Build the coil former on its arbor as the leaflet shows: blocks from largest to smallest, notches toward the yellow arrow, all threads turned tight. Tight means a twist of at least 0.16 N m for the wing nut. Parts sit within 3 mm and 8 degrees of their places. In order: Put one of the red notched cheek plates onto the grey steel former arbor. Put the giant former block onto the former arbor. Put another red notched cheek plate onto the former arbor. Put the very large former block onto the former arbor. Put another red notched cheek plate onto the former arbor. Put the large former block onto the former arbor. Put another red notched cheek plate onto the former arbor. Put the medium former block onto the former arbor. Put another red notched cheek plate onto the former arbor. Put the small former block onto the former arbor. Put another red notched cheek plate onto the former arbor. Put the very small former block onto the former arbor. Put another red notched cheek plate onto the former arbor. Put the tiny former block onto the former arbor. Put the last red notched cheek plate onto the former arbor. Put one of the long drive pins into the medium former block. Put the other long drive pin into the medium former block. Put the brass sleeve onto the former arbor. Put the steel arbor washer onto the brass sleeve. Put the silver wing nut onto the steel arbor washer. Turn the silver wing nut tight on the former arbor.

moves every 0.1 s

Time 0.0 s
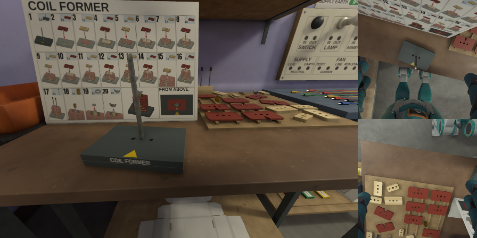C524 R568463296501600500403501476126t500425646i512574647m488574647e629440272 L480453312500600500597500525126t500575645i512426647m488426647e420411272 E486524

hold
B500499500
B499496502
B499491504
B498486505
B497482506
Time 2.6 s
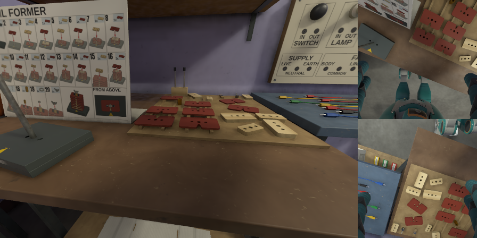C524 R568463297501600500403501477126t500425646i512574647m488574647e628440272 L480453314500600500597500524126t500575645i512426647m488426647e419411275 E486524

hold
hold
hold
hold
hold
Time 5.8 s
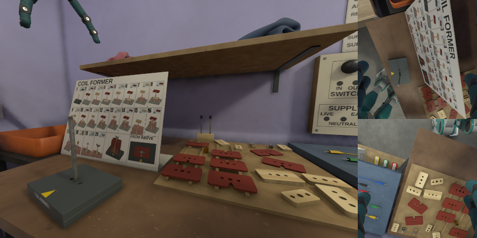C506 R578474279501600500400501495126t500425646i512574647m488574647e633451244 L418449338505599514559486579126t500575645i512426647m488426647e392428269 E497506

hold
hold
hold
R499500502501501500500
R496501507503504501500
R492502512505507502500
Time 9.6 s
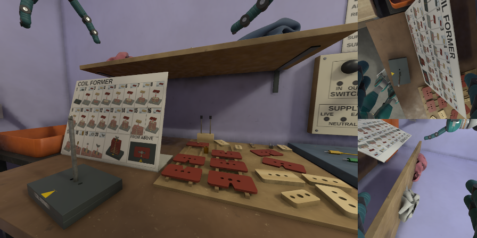C506 R527441315423512562475404487126t500425646i512574647m488574647e623429224 L418449338504599514559486579126t500575645i512426647m488426647e392428269 E497506

R499499499501498500500
R497498496502496501500
R495497494503494501500
R493496492504491501500e506509508
R491497489505489501500e508512511
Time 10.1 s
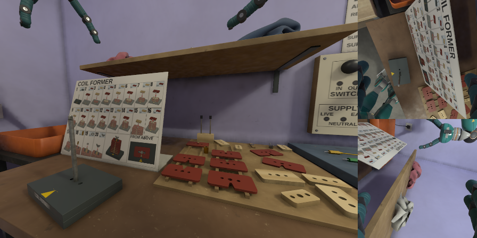C506 R524439312416508554478405479126t500425646i512574647m488574647e625431226 L418449338504599514559486579126t500575645i512426647m488426647e392428270 E497506

R490498487506487500500e509514513
R490500484507485499500e509516515
R490502481508483499500e509518517
R490505478508481498500e509519519
R491510477508480496500e508520522
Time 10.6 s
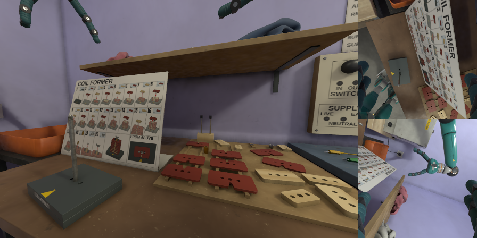C506 R518441301404505526485409461126t500425646i512574647m488574647e630440235 L418449338504599514560486579126t500575645i512426647m488426647e392428270 E497506

R492516476509479495500e507522524
R493522475509478493500e505523526
R496528476509478490500e503524527
R498534478509478488500e501523529
R500540481510479486500e499524530
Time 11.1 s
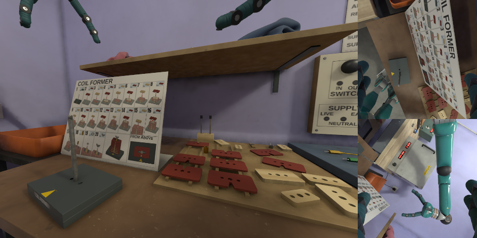C506 R515456287403521488490420441126t500425646i512574647m488574647e632452249 L418449338504599514559486579126t500575645i512426647m488426647e392428270 E497506

R502544485510480484500
R505548491510482482500
R506550495511483480500
R508550501511486479500e489521531
R509549507512488478500e486521532
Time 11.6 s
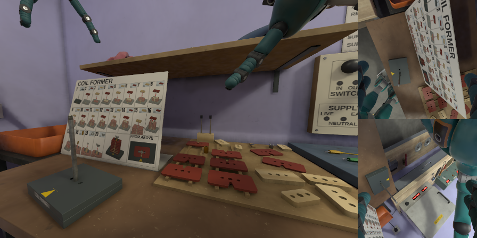C506 R519483284424556468486437423126t500425646i512574647m488574647e628464265 L418448338504599514560486579126t500575645i512426647m488426647e392428270 E497506

R509547513512490478500e483518531
R509544518513492478500e481516530
R509539521513494478500e482514527
R508533523513496479500e480512526
R507529524513498481500e481508522
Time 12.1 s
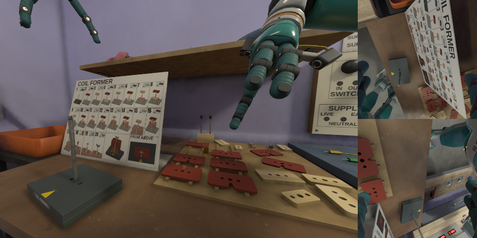C506 R525506295457587476477464410126t500425646i512574647m488574647e618473281 L418449338504599514559486579126t500575645i512426647m488426647e392428269 E497506

R507524524512499483500e482507519
R506518523512500485500e481509518
R504514521511500486500e483506516
R503510519510501488500e486504513
R502507516509501490500e487503511
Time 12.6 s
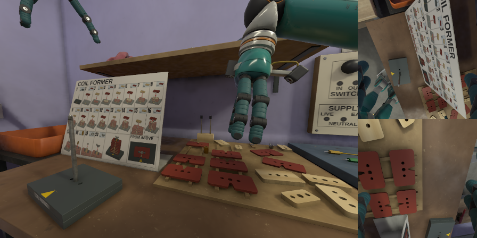C506 R528514307481598495471490405126t500425646i512574647m488574647e609477290 L418449338504599514560486579126t500575645i512426647m488426647e392428269 E497506

R501506512506501493500e490504508
R501503510505501495500e492503506
R501502506503501497500
hold
R500500501501500499500
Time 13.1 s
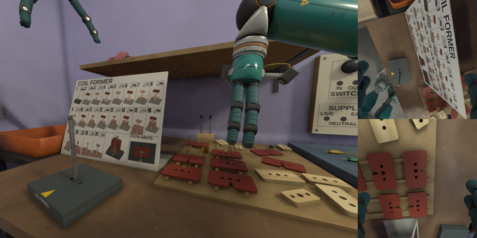C506 R528515311487599502469498405126t500425646i512574647m488574647e606478292 L418448338504599514559486579126t500575645i512426647m488426647e392428270 E497506

R500501500
R500500499500500500500
R500500500t500501500i500499500m500499500
R501503501t500509500i500491500m500491500
R501508503t500512500i500488500m500488500
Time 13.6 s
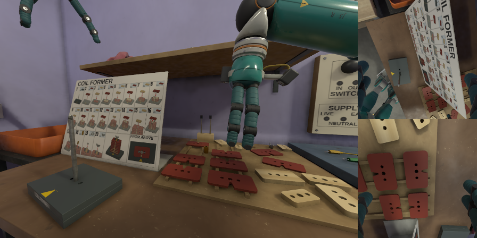C506 R529516311488599502469498405120t500431646i512568647m488568647e606478292 L418449338504599514560486579126t500575645i512426647m488426647e392428270 E497506

R502518507t500511500i500489500m500489500
R502528510t500508499i500490499m500490499
R501533506t500506500i500489500m500489500
R499533498t500506500i500489500m500489500
R498527492t500506500i500488500m500488500
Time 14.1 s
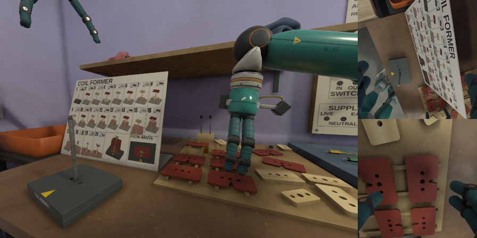C506 R529531313488599502469498405090t500443646i512551647m488551647e607485291 L418449338504599514560486579126t500575645i512426647m488426647e392428270 E497506

R498517491t500507500i500489500m500489500
R499508494t500508500i500495500m500495500
R499503497t500509500i500495500m500495500
Rt500509500
Rt500499500
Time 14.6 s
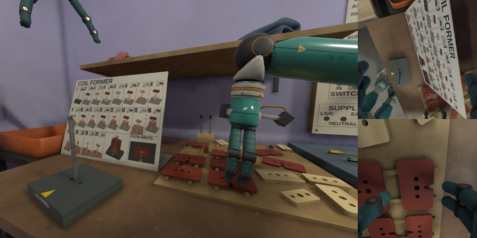C506 R528535310488599502469498405069t500455646i512541647m488541647e607488290 L418449338504599514559486579126t500575645i512426647m488426647e392428270 E497506

Rt500497500i500499500m500499500
Rt500502500
hold
Rt500505500
Ri500497500m500497500
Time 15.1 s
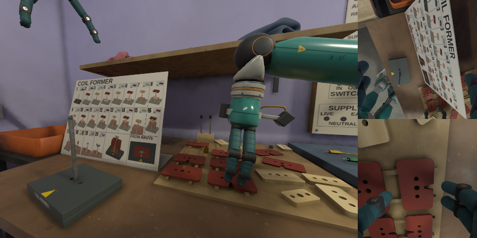C506 R528535310488599502469498405067t500457646i512541647m488541647e607488290 L418449338504599514559486579126t500575645i512426647m488426647e392428270 E497506

R499503500t500510499i500492499m500492499
R498508500t500503500i500498500m500497500
R498513500t500499500i500503500m500503500
R498515500500501500500
R499513500i500503500
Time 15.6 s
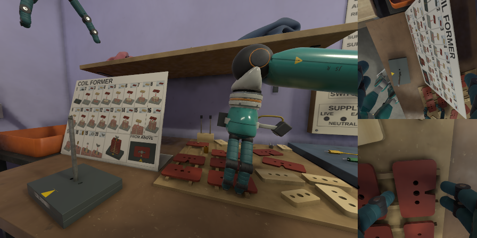C506 R527540310488599502469498405064t500459646i512540647m488540647e607491290 L418449338504599514559486579126t500575645i512426647m488426647e392428270 E497506

R499510500
R500506500
Rt500501500i500499500m500499500
R500503500t500505500i500495500m500495500
hold
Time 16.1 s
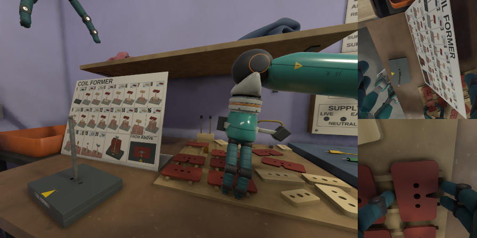C506 R527542311488599503468499405062t500460645i512539647m488538647e607492290 L418449338504599514560486579126t500575645i512426647m488426647e392428270 E497506

Rt500505500m500495500
R500503499t500505500i500495500m500495500 L500500500
Rt500505500i500495500m500495500
Rt500505500i500495500m500495500
Rt500505500i500495500m500495500
